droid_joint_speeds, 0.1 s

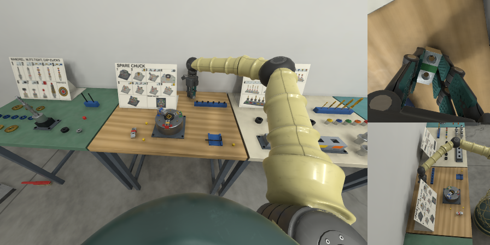R joints 105 36 62 70 -72 -77 -2, 928 -297 893, 1 -1 -100, 52 -85 1, 25. Torso joints 573. Base. Head -15 45. Camera 130 -22 1424, 68 -18 -71, -26 -97 0

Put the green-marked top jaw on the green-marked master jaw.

[0.23, 0.06, -0.04, 0.26, 0.06, -0.09, 0.93, 0.89, 0.000, 0.000, 0.000, 0.00, 0.00, 0.00]
